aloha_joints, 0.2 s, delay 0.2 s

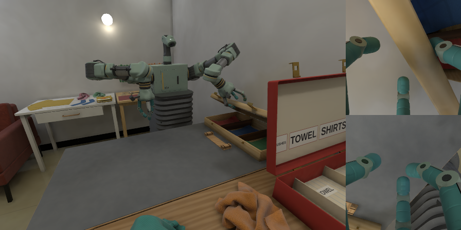R joints 110 54 -102 119 -112 107 29, 423 -263 189, 0 0 -100, -100 0 0, 26, tips 0 -39 147, 11 6 147, -11 6 147. L joints 118 18 -125 99 -138 130 -71, 530 258 230, 15 72 -67, 1 -68 -73, 66, tips 0 41 147, 36 -20 147, -35 -20 147. Torso joints 292. Base. Camera 1248 -411 484, -88 32 -34, 35 94 -3
[2.055, 0.320, -2.186, 1.720, -2.411, 2.266, -1.238, 0.46, 0.000, 0.041, 0.147, 0.036, -0.020, 0.147, -0.035, -0.020, 0.147, 1.913, 0.948, -1.780, 2.069, -1.960, 1.865, 0.500, 0.19, 0.000, -0.039, 0.147, 0.011, 0.006, 0.147, -0.011, 0.006, 0.147, 0.292, 0.000, 0.000, 0.000]

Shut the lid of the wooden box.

[1.921, 0.146, -2.262, 1.648, -2.498, 2.332, -1.171, 0.46, 0.000, 0.041, 0.147, 0.035, -0.019, 0.146, -0.035, -0.020, 0.147, 1.911, 0.949, -1.780, 2.070, -1.961, 1.863, 0.502, 0.18, 0.000, -0.039, 0.147, 0.010, 0.005, 0.147, -0.010, 0.006, 0.147, 0.293, 0.000, 0.000, 0.000]
